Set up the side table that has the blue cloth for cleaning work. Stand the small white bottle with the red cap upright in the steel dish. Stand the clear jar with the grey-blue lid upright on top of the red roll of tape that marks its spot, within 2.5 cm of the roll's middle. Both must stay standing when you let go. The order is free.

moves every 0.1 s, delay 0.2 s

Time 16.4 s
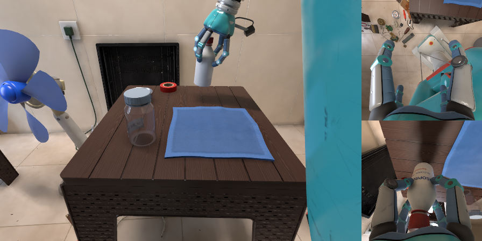C531 R512531385469595506436484425048t500470623i531500623m500532623r468500623e590477343 L466479262500600499566500575126t500573623i573500623m500427623r427500623e402436231

R449494497
R449493496
R450493496500501501500
R451494497i476501490r524501491
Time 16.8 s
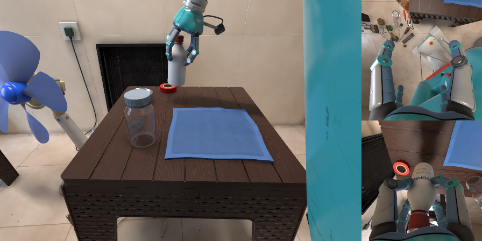C531 R493531384469595506436484425048t500470623i531500623m500532623r468500623e573486351 L466480262500600499566501575126t500573623i573500623m500427623r427500623e402437231

R456497497i476501490r524501491
R464500497i476501490r524501491
R476503498501500500500i476501491r524501491
R487505499i476502491r524502491
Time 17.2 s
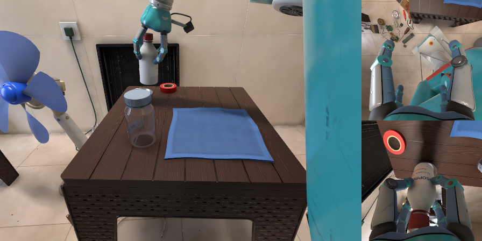C531 R473530383468595506436483425049t500470623i531500623m500532623r468500623e556492355 L466480262500600499566500575126t500573623i573500623m500427623r427500623e402437231

R495503499i476502491r524502491
Ri476502491r524502491
Ri476502491r524502491
Ri476502491r524502491
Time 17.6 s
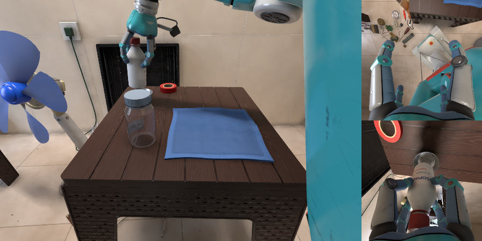C531 R468532382469595507436484425048t500470623i531500623m500532623r468500623e552493355 L466480262500600499566500575126t500573623i573500623m500427623r427500623e402437231

Ri476502491r524502491
Ri476502491r524502491
Ri476502491r524502491
R501497500i476502491r524502491
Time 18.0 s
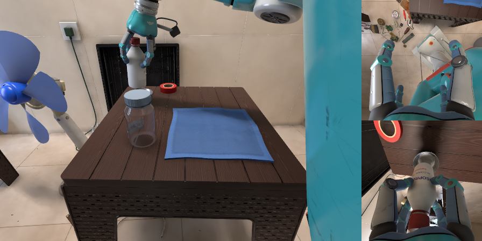C531 R468532382469595507436484425048t500470623i531500623m500532623r468500623e552493355 L466480262500600499566500575126t500573623i573500623m500427623r427500623e402437231

Ri476502491r524502491
Ri476502491r524502491
Ri476502491r524502491
Ri476502491r524502491
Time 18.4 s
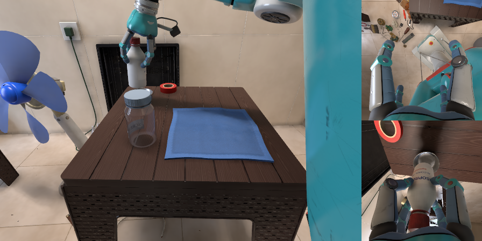C531 R468532382469595507436484425048t500470623i531500623m500532623r468500623e552493355 L466480262500600499566500575126t500573623i573500623m500427623r427500623e402437231

R500502498i476502491r524502491
R500509497500500499500i476502491r524502491
R500515496499500497500i476502491r524502491
R500517497499500496500i476503491r524503491
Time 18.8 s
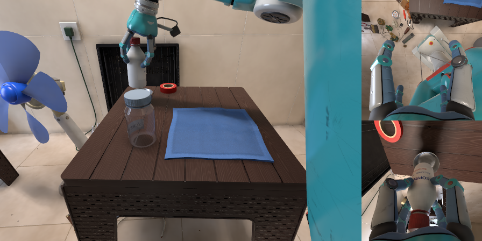C531 R468533382469595507436484425048t500470623i531500623m500532623r468500623e552494355 L466480262500600499566500575126t500573623i573500623m500427623r427500623e402437231

R500516498500500497500i476503491r524503491
R501514499500500497500i476503491r524503491
R501510500i476503491r524503491
R500506500500500499500i476503491r524503491
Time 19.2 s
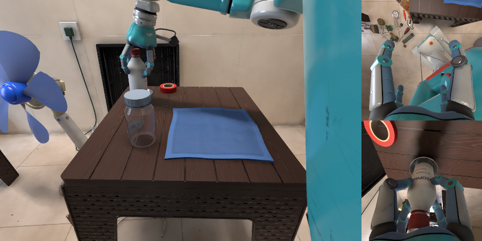C531 R468541381473596506435486425048t500470623i531500623m500532623r468500623e550497354 L466480262500600499566500575126t500573623i573500623m500427623r427500623e402437231

R501503500i476503491r524503491
Ri476503491r524503492
Ri476503491r524503492
Ri476503491r524503492
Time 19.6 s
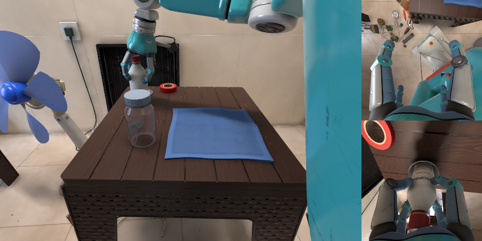C531 R468544381475597506435487425048t500470623i531500623m500532623r468500623e549498354 L466480262500600499566500575126t500573623i573500623m500427623r427500623e402437231

Ri476503491r524503491
R500500499t500508497i487502496m500487496r512502496
R500499499t500499500i499500500m500499500r501500500
Rt500499500i501500500m500501500r499500500
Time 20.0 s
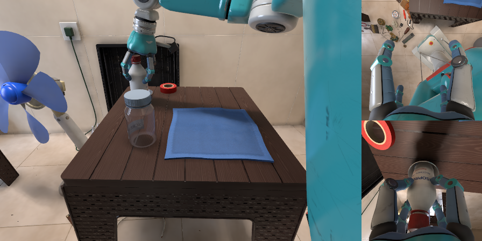C531 R468544381475597505435487425049t500470623i531500623m500532623r468500623e549498354 L466480262500600499566500575126t500573623i573500623m500427623r427500623e402437231

Rt500498500i503500500m500502500r498500500
Rt500497500i503500500m500503500r497500500
Rt500492500i508500500m500508500r493500500
Rt500484500i515500500m500515500r485500500
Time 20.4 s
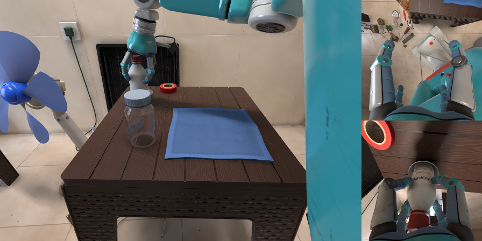C531 R468544381475597505435487425055t500467623i534500623m500535623r465500623e549498354 L466480262500600499566500575126t500573623i573500623m500427623r427500623e402437231

R500496500t500485500i515500500m500514500r486500500
R500489500m500510500
R501478500
R501464499
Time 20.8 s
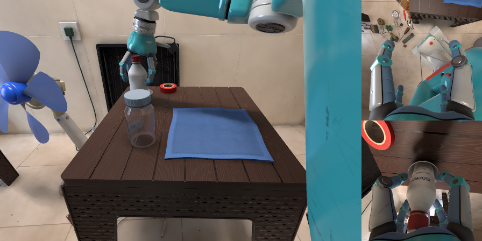C531 R468544381475597505435487425082t500452623i548500623m500548623r452500623e549497354 L466480262500600499566500575126t500573623i573500623m500427623r427500623e402437231

R501455496
R503456483500499499500
R506464469500497497500
R508479457499495495500
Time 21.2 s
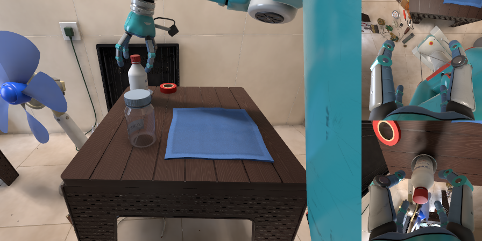C531 R468529380475597506435488425087t500450623i550500623m500550623r450500623e550490356 L466480262500600499566500575126t500573623i573500623m500427623r427500623e402437231

R509493450499493493500
R510501447499492492500
R510503446499492492500e496500500
R510505447499492491500e494493502
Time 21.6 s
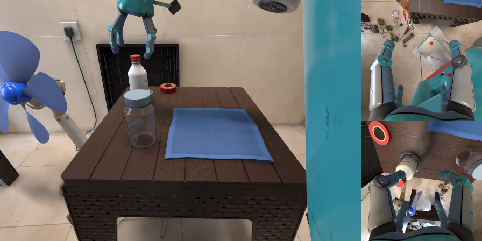C531 R472522361483598504441493420087t500450623i551500623m500550623r450500623e551489356 L466480262500600499566500575126t500573623i573500623m500427623r427500623e402437231

R510507448498492492500e492488503
R509509454498493493500e490493502
R508511463499494494500e488503500
R505511475499496496500
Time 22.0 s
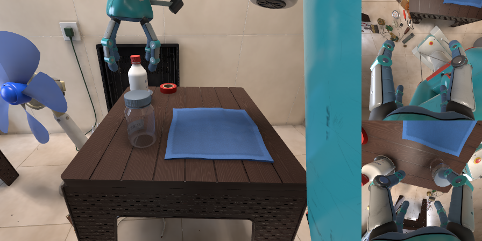C531 R477526336496600501451499413087t500450623i551500623m500550623r450500623e547486357 L466480262500600499566501575126t500573623i573500623m500427623r427500623e402437231

R502510487499498498500
R501506495
hold
hold
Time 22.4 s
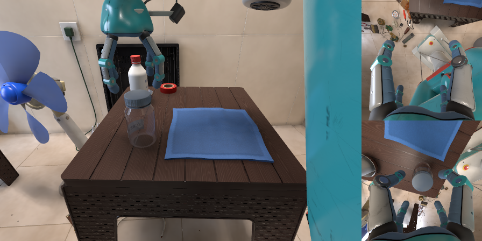C531 R479530329500600500455500411087t500450623i551500623m500550623r450500623e545488357 L466480262500600499566500575126t500573623i573500623m500427623r427500623e402437231

hold
hold
R501505501t500503500i496500500m500496500r504500500
R502513501t500506500i493500500m500493500r507500500
R502523501t500503500i497500500m500497500r503500500
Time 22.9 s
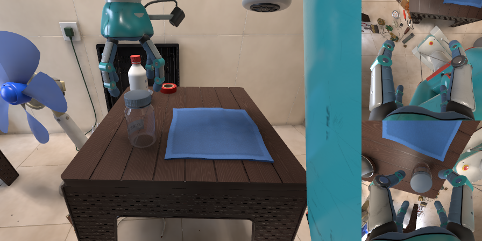C531 R479532329500600500455500411084t500451623i549500623m500549623r451500623e545489357 L466480262500600499566500575126t500573623i573500623m500427623r427500623e402437231

R501530501t500505500i492500500m500493500r507500500
R501530501501499500500t500499500i501500500m500501500r499500500
R501525500t500499500
R501518500i503500500
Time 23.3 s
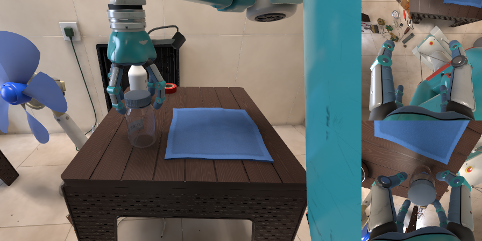C531 R479545330500600500455500411077t500455623i544500623m500545623r456500623e547494355 L466480262500600499566500575126t500573623i573500623m500427623r427500623e402437231

R501511500
R501505500
hold
R500499499
